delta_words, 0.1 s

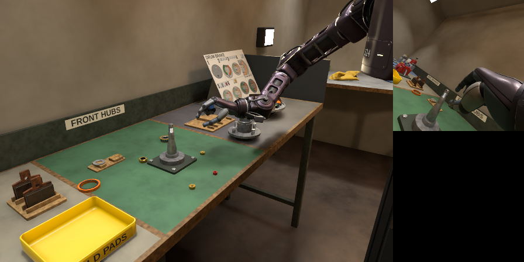R 18 274 807, -79 57 -23, -59 -81 -1, 12, tips 13 22 105, 13 56 105, 5 36 62, -9 34 55, -18 32 50. Base. Camera 412, 0 36 93, 100 0 0

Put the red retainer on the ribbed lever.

R down 2 near 4 tipaway 1 tipright 2t500500500i500500500m500500500r500500499l501499499 B500500500
